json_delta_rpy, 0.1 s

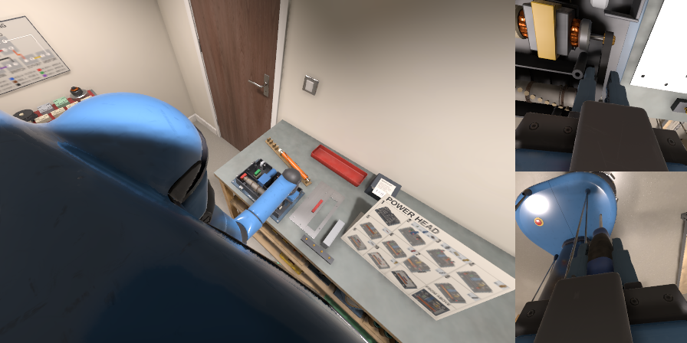R 139 -220 798, 0 0 -100, -9 -100 0, 30. L 457 224 880, 0 0 -100, 1 -100 0, 18. Base. Head 44 56. Camera 81 49 1728, 40 39 -83, 69 -72 0

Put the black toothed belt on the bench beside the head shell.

{"right": {"grip": 0.00}, "left": {"grip": 0.00}}
